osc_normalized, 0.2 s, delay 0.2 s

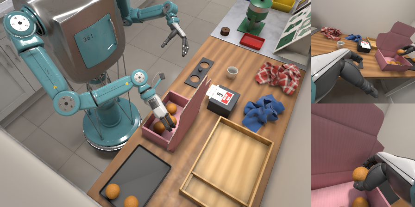R 584 -56 122, 44 20 -88, 77 -59 25, 46, tips 15 16 124, 21 77 125, 4 78 125. L 347 286 145, 15 -81 -57, -96 -26 13, 96, tips 15 12 123, 21 -106 124, 4 -106 125. Base. Camera 827 -439 909, -36 43 -82, 78 63 -1

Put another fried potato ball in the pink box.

[0.028, 0.004, -0.209, -0.102, 0.074, 0.001, 0.34, 0.000, 0.000, 0.000, 0.000, 0.000, 0.000, 0.000, 0.000, 0.000, 0.000, 0.000, 0.000, 0.000, 0.000, 0.000, -1.00, 0.000, 0.000, 0.000, 0.000, 0.000, 0.000, 0.000, 0.000, 0.000, 0.000, 0.000, 0.000]
